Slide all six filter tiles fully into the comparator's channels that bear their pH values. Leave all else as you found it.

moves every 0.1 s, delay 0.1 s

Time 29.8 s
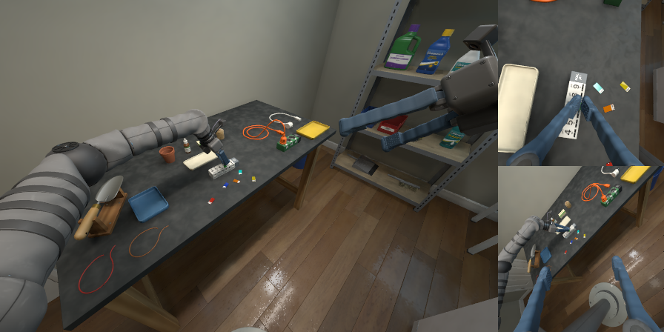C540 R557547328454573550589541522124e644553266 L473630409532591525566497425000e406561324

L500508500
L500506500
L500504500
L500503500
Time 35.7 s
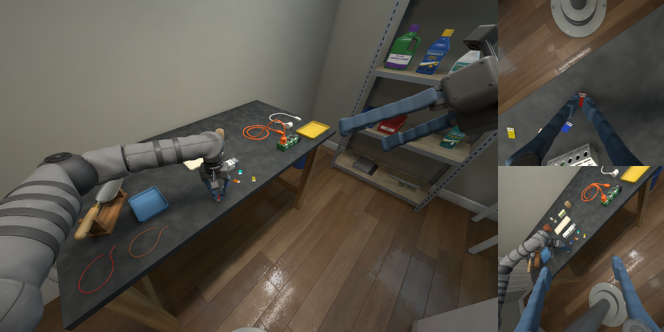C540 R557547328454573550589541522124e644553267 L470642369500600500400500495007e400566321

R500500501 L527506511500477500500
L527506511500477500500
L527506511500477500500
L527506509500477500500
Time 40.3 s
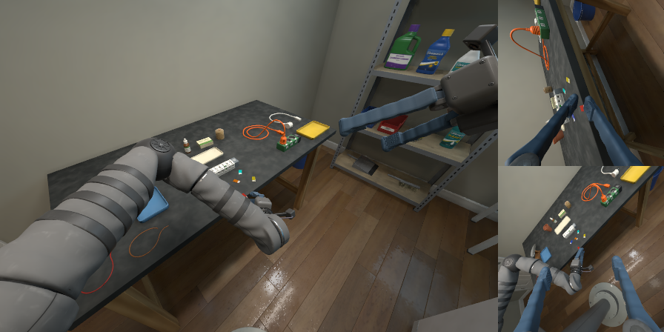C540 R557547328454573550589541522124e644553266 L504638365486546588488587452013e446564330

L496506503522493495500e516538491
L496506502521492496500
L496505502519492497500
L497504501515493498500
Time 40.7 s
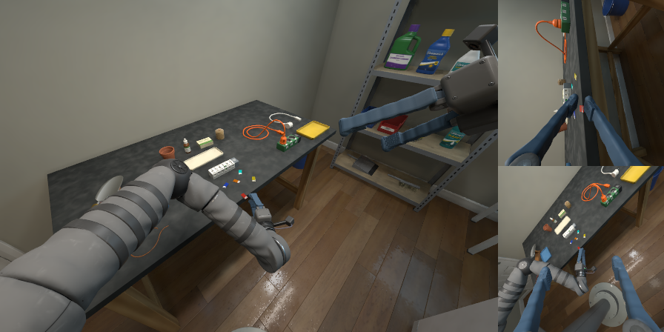C540 R557547328454573550589541522124e644553266 L503641366480522595497597476013e452577327

L498502500511495499500e496537487
L505503498507497498500e486548481
L504503498506497498500e475565470
L495502500507495500500e472568463
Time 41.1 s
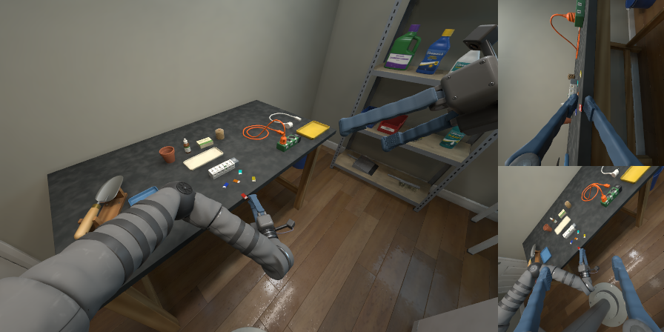C540 R557547328454573550589541522124e644553266 L503642366473509596500600491013e451592321

L489500501507495502500e481550468
L491500501506496502500e491527480
hold
L499500500
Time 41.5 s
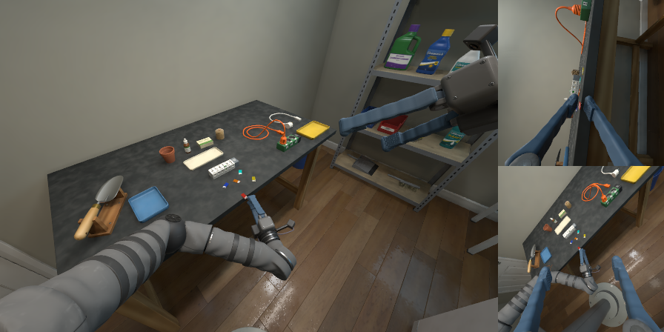C540 R557547328454573550589541522124e644553266 L501642366467502594500600498013e445612310

hold
hold
hold
hold
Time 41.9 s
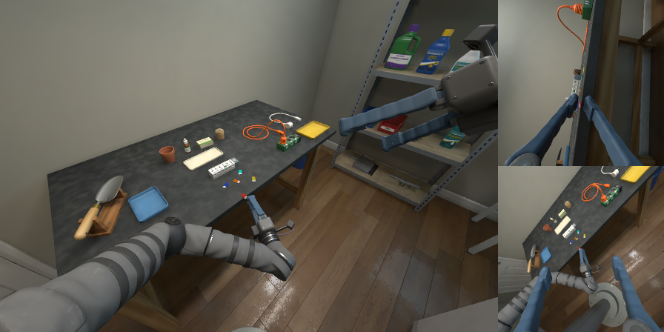C540 R557547328454573550589541522124e644553266 L501642366467500594500600500013e445612309

hold
L497500503
L494500505
L492500507e493499501
L493500507e492500500
L494500506e494501499
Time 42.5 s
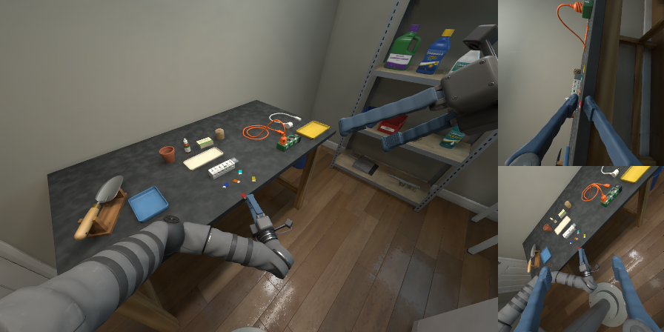C540 R557547328454573550589541522124e644553266 L499642368467500594500600500013e443612310

L497500504e496502499
L498500502e497503498
Le498503497
hold
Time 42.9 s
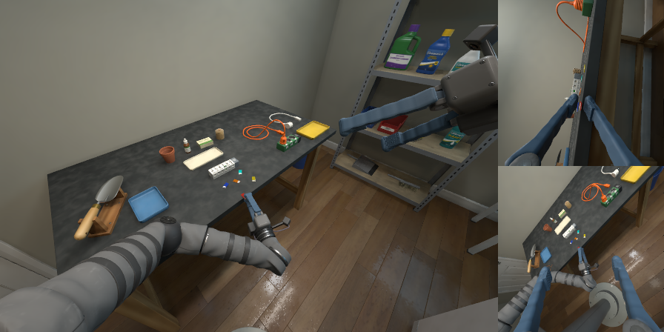C540 R557547328454573550589541522124e644553266 L498642369467501594500600500013e441612310

hold
hold
L499500501501500500487
hold
hold
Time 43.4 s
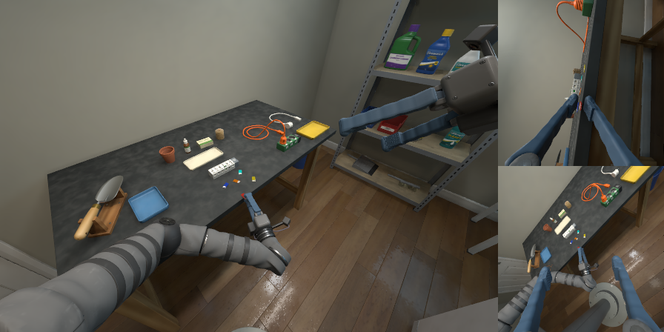C540 R557547328454573550589541522124e644553266 L498642369467500594501600500013e441613309

hold
hold
hold
L500499500
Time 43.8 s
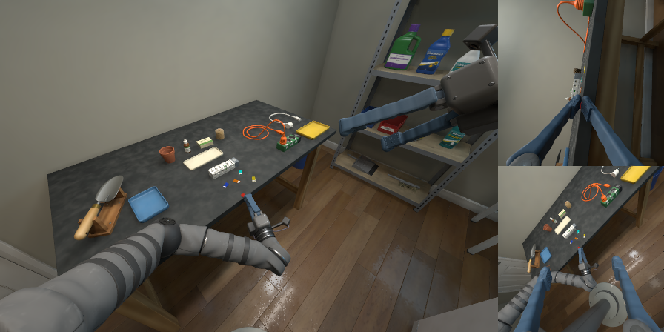C540 R557547328454573550589541522124e644553266 L497642369467500594500600500000e441613309

L500496500
L500493500499500500500
L498491501495501496500
L495490504490501491500
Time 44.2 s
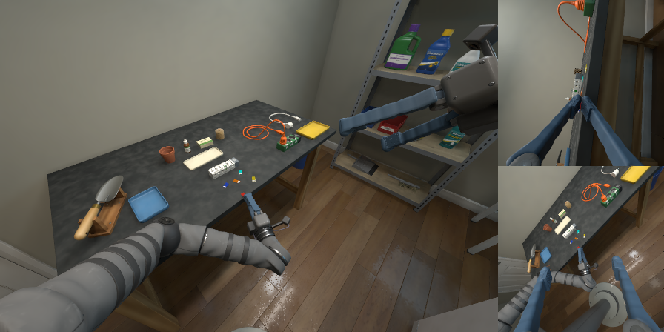C540 R557547328454573550589541522124e644553266 L497641369467501594501600499000e441613309

L492488507486502488500
L489488509484502486500
L487487511483501485500
L484486513483501485500e469471515
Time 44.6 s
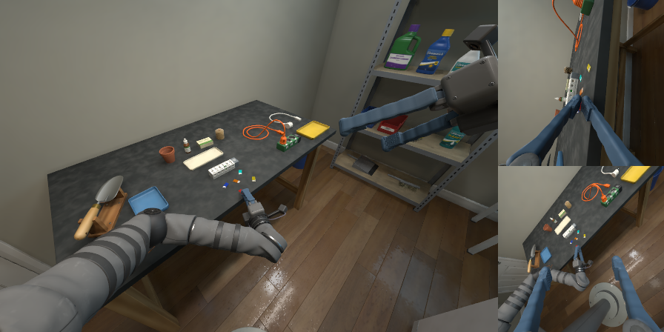C540 R557547328454573550589541522124e644553266 L494637372471522593515597482000e433607313

L482485515483500485500e467467514
L480485516483500486500
L479486516482500486500
L478486517482500486500
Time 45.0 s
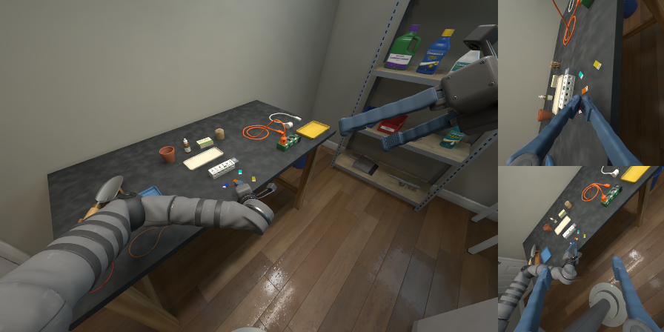C540 R557547328454573550589541522124e644553266 L488632377477546586532587462000e421596318

L477486518482500485500
L477486518483500485500
L477487518483500485500
L476488518482499485500
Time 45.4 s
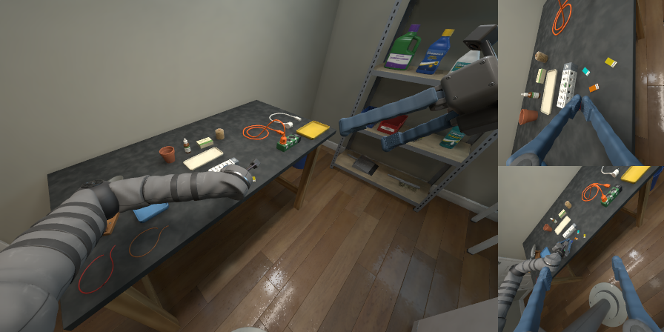C540 R557547328454573550589541522124e644553266 L479627384487567574546569445000e407586319

L477489518482499485500
L477491518482500486500
L478493517483500486500
L479495516483500486500
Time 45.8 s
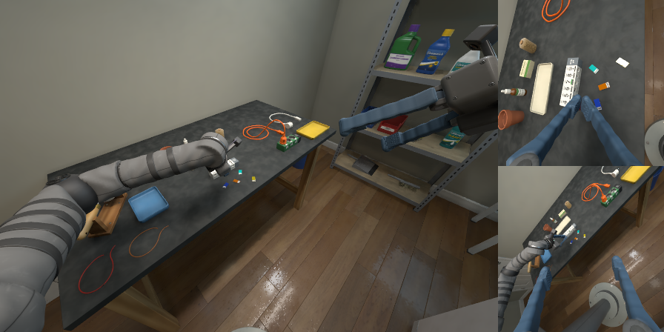C540 R557547328454573550589541522124e644553266 L471623390500582557557546432000e397578317

L482497515483499485500
L484499514483499485500
L486503512483500485500
L488505509484500486500
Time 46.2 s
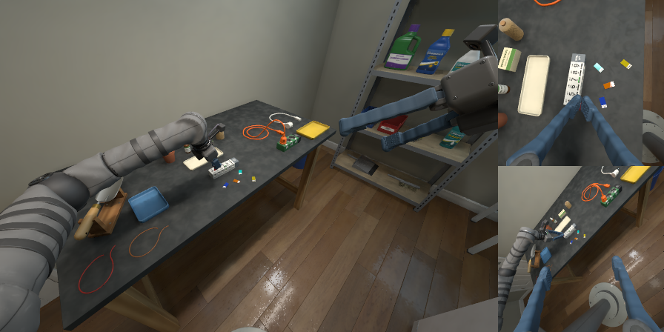C540 R557547328454573550589541522124e644553266 L465622396516591537564519426000e393575315

L491507507488500489500
L494507505493500493500
L497506503497500497500
L498505502
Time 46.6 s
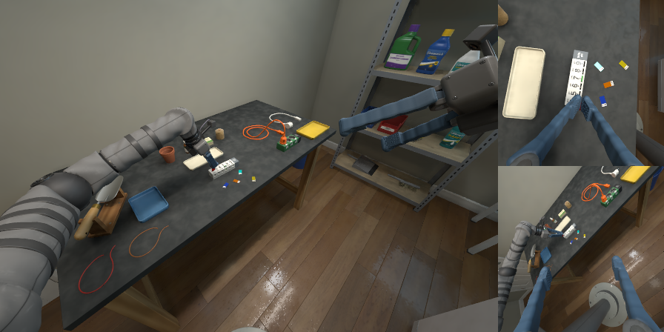C540 R557547328454573550589541522124e644553266 L461625398528593524565501424000e394576316

L499504501
L499504500
L500503500
L500502500
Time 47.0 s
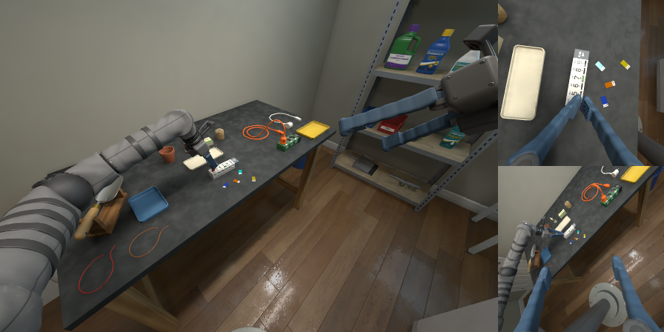C540 R557547328454573550589541522124e644553266 L461626398528593524565500424000e394577316

L500502500
hold
hold
hold
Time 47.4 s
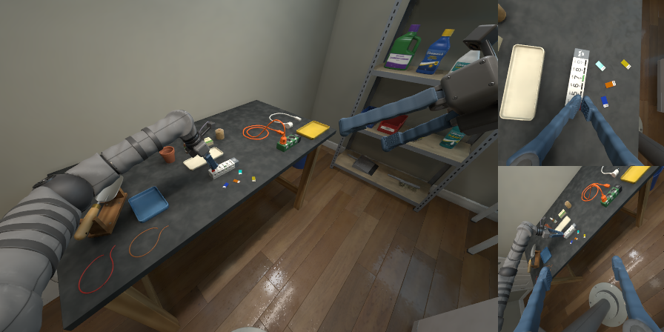C540 R557547328454573550589541522124e644553266 L461627398528593524565500424000e394577315

hold
L500501501498499500500
L501503502496499500500
L501504502
L501504501
L500503500
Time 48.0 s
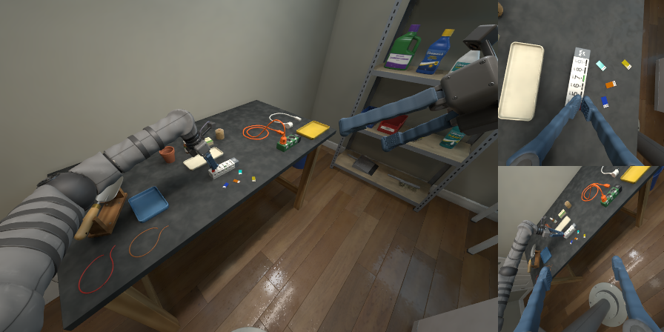C540 R557547328454573550589541522124e644553266 L461628399528594521566498425000e396577317

L501503500
L501503501
hold
L500503501
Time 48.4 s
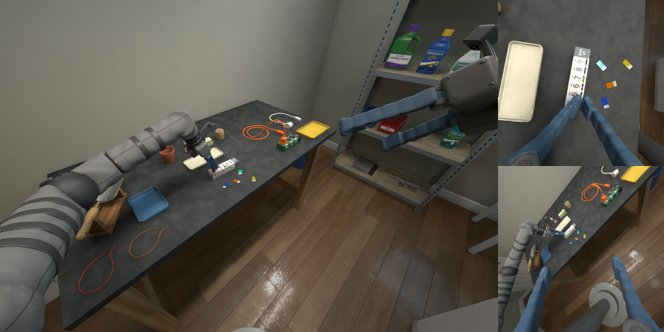C540 R557547328454573550589541522124e644553266 L461629399528594521566498425000e397577317

L500503500
hold
hold
hold
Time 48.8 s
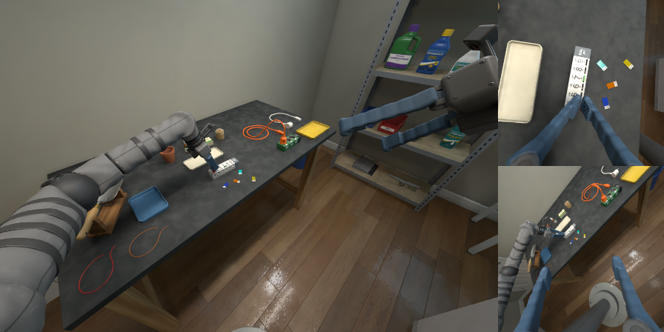C540 R557547328454573550589541522124e644553266 L462630399528594521566498425000e397578317

L500503500
L500506500
L500508500
L500507500
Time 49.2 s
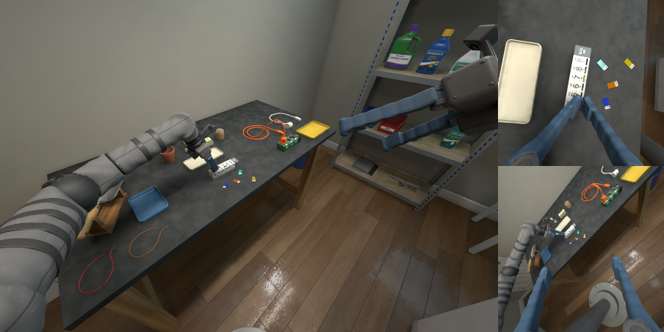C540 R557547328454573550589541522124e644553266 L462631399528594521566498425000e397578317

L500506500
L500504500
L500503500
L500501500500499500510
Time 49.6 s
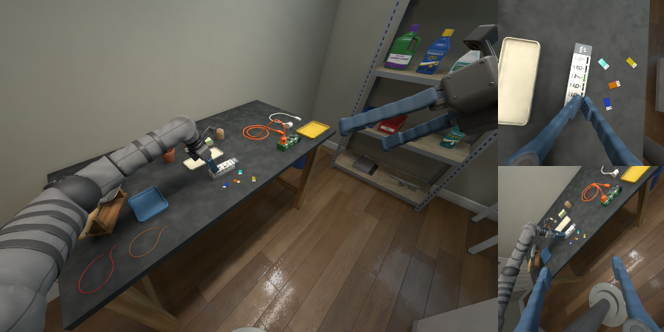C540 R557547328454573550589541522124e644553266 L462633399528594521566498425000e397579316

L500501500500499500503
L500499500
L500495500
L500489500
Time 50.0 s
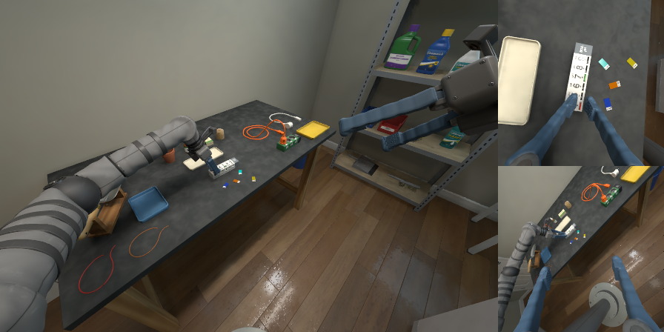C540 R557547328454573550589541522124e644553266 L462633399527594521566498425016e397579316

L500487500
L500487500501504500500
L500492500506522504500
L501496500511539509500
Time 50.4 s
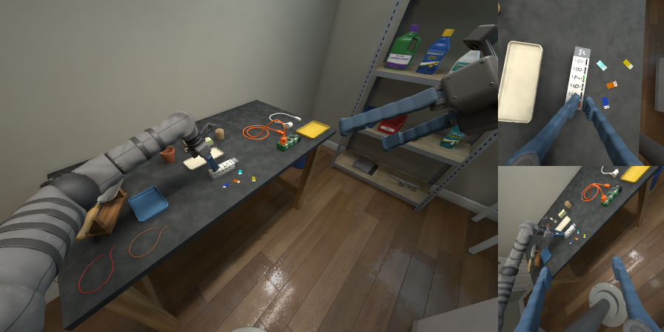C540 R557547328454573550589541522124e644553266 L462629399528594521564499423008e397578317

L505497498509539510500
L510495496505527510500
L516493494501519509500
L520495492500517510500
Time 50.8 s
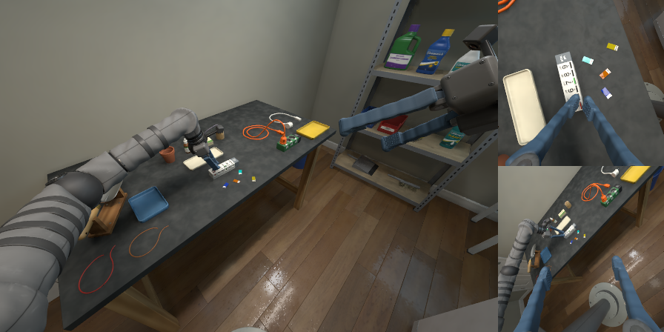C540 R557547328454573550589541522124e644553266 L464627398525595519526512404008e399577318

L522500492499518511500
L524505491498519511500
L525511492497520510500
L525515493496520510500
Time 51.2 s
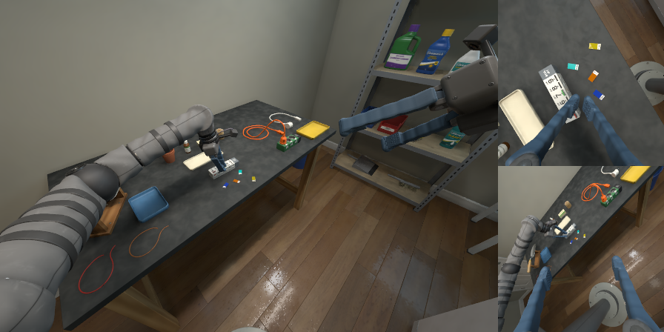C540 R557547328454573550589541522124e644553266 L472628395516598513502513401008e407575322

L524518494496520510500
L522520494495519509500
L519519495496518508500
L515518496496516507500
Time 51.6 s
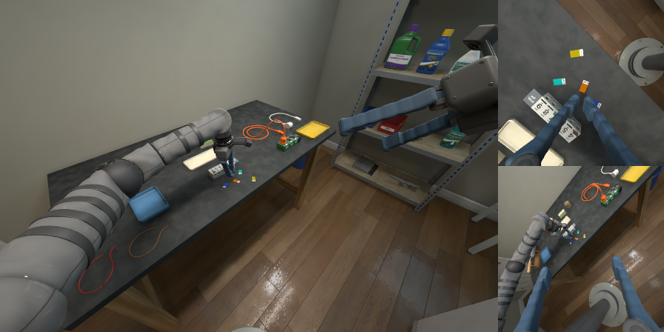C540 R557547328454573550589541522124e644553266 L480634393507600504476506403008e421575326

L512513497497512506500
L508509498498508504500
L504505499
L501502500500502501500
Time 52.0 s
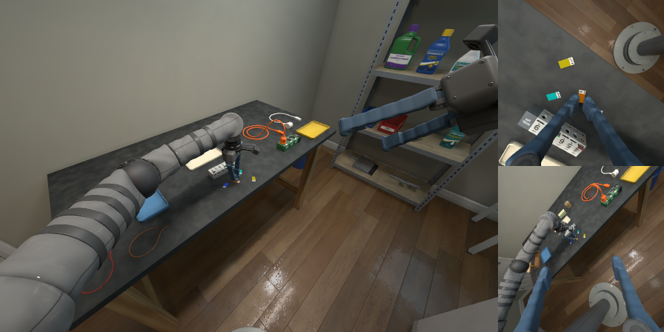C540 R557547328454573550589541522124e644553266 L484639392501600500462500408008e431576327

L500501500
hold
hold
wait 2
L500505500
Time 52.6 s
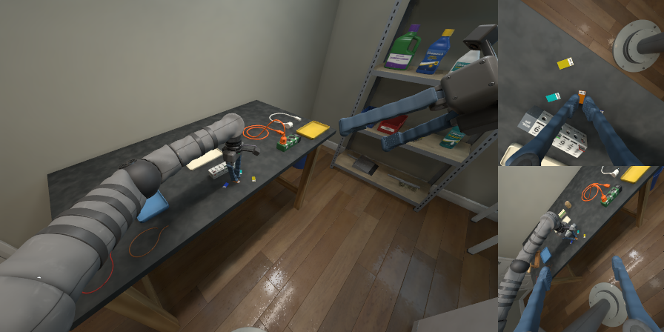C540 R557547328454573550589541522124e644553266 L484639392500600500461500408008e431576327

L500509500
L500511500
L500510500
L500508500
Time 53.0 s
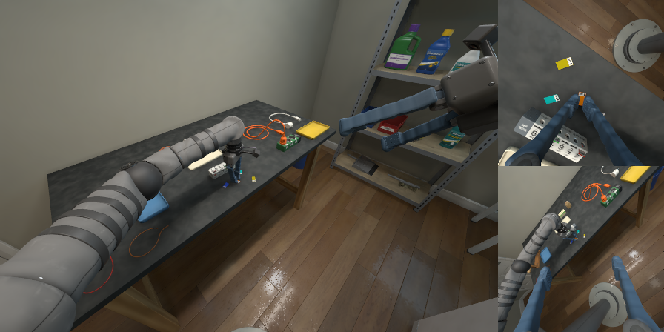C540 R557547328454573550589541522124e644553266 L484642392500600500461500408008e432577327

L501506500500501500500
L503507497500505500500
L507506493500508500500
L511506487500511500500
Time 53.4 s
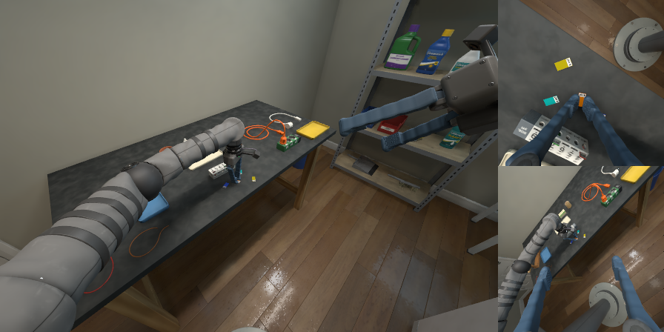C540 R557547328454573550589541522124e644553267 L485643392500600500458500409008e432578327

L514506484499512500500
L516507482499512500500
L516507482499512500500
L516507482499512500500
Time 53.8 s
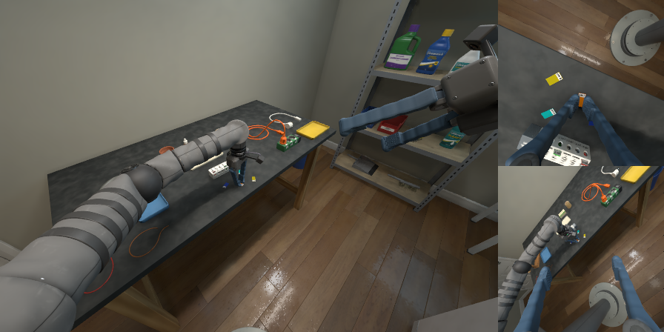C540 R557547328454573550589541522124e644553266 L490642387500600501446501416008e431579327

L516507482499512500500
L517507481499512500500
L516507481499512500500
L514507483498512500500
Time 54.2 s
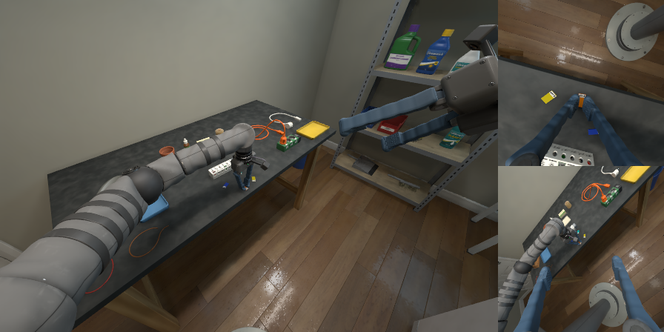C540 R557547328454573550589541522124e644553266 L495642381500600501434501425008e432581326

L512506486498511500500
L508505490499508500500
L505503494
hold
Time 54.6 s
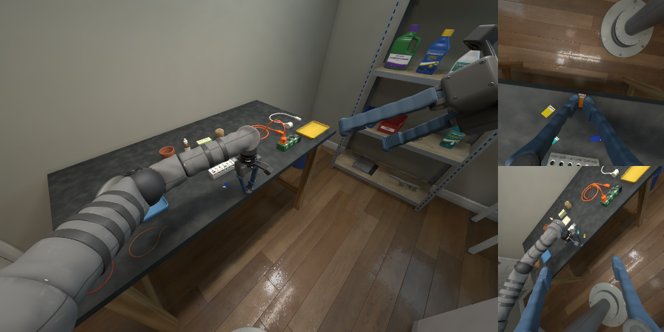C540 R557547328454573550589541522124e644553266 L499642377500600501425500433008e433581326

hold
hold
L502503497499499500500
L503503496499497500500
L504503496499496500500
